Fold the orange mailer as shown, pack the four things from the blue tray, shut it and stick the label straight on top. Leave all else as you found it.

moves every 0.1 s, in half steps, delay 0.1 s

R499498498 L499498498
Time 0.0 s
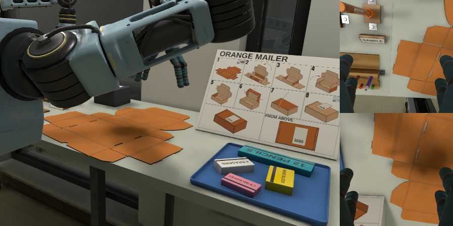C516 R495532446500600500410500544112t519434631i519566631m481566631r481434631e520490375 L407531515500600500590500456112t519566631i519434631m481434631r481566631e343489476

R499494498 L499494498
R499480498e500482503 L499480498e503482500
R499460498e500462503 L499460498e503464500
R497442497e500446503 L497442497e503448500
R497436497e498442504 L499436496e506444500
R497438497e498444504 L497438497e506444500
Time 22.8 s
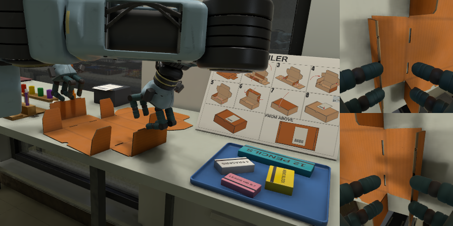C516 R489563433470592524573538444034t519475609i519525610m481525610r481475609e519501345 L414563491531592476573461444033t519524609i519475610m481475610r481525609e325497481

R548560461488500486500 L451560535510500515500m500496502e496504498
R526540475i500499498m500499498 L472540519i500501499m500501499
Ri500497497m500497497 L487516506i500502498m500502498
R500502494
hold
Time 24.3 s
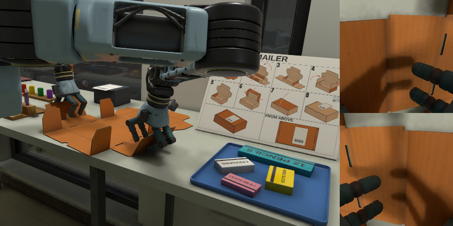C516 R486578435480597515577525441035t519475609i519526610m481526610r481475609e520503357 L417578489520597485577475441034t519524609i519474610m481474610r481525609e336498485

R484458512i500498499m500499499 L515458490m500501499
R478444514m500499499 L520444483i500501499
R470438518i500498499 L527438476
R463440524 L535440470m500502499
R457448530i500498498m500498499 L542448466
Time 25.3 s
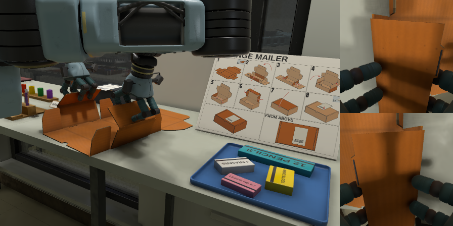C516 R475560444480597515577525441033t519475609i519524609m481524609r481475609e518498366 L429561480519597485577475441033t519525609i519475609m481476609r481525609e342491486

R550428457488500484500m500500501 L446428536512500514500
R541428462488500484500i500500501 L456428528513500515500m500499500
R524450476i500501501m500501500 L472450516i500499500m500499501
L488478508504500507500
hold
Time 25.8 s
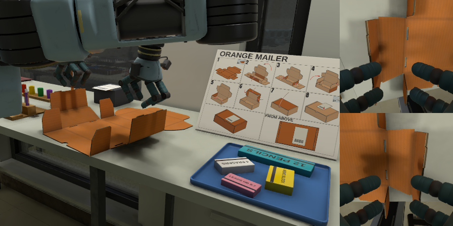C516 R483549437489599510578515439033t519475609i519524609m481525610r481475609e519492362 L420549486512599491578485440033t519525609i519475609m481475609r481525609e338486484

R500498500499500498500
hold
hold
hold
R472502516495532497500t500497503i500504503m500503503r500497503 L498502470492500499500
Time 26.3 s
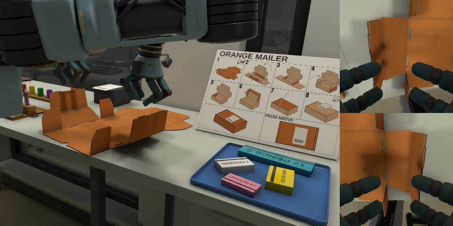C516 R483549438489599509578514439033t519475609i519524609m481525609r481475609e519492362 L420549486511599492578486439033t519525609i519475609m481475610r481525609e338485484

R446506536489564494500t500485514i500517517m500517517r500483517 L497506442482498500500
R426506551485588492500t500484520i500517520m500517520r500483520 L494510417475498498500
R421508558485596492500t500488515 L493510413472498498500
R424510556488598492500t500494507i500507507m500506507r500494507e450478607 L494510410472498498500
R427518550489600494500e446482597 L495508409470496499500
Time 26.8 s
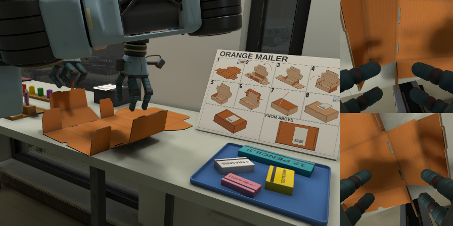C516 R472550446497600503540504408067t519459629i519541628m481542628r481458628e512488382 L420550473512597478579478443033t519525609i519475609m481475610r481525609e337488484

R438530541493600495500t500498501m500501501r500499501 L495510409470496499500
R446540536497600497500 L494510407470496499500e498510501
R454550532500600500500 L488512410475498498500
R458556531503596500500 L479514412480498499500
R464580523501578502500 L468518417486500499500
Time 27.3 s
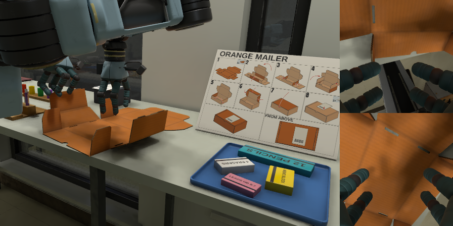C516 R459558455500600499468499405071t519456630i519544630m481543630r481457630e503489396 L418553454513591460580467450033t519525609i519475609m481475610r481525609e336490484

R475596517503558500500 L458526425492500499500
R487588506500532500500 L459542438
R496564501 L465560451
R499542498 L478574469
R500532497503500500500 L487578482
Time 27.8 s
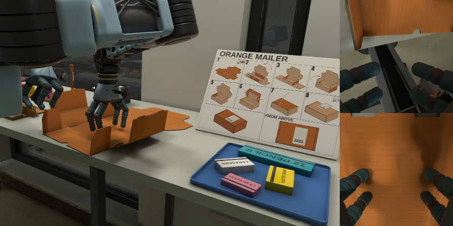C516 R455574459500600499439499421071t519456630i519544630m481543630r481457630e500496401 L410561440513589456580464452033t519525609i519475609m481475610r481525609e331495484

R500520497 L495558491e515516505
R502518496
Rt500501500
hold
Ri500500501m500501501
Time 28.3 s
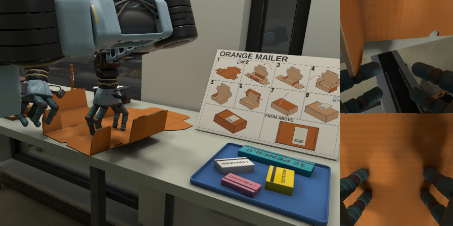C516 R455576459500600500439500421071t519456630i519544629m481543629r481456630e500496401 L409570439513589456580464452033t519525609i519475609m481475610r481525609e333497484

Rt500501501
hold
Rr500500501 L503498500
Rt500502501 L504498502
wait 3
Ri500499501 L507498508
L514494517499500498500
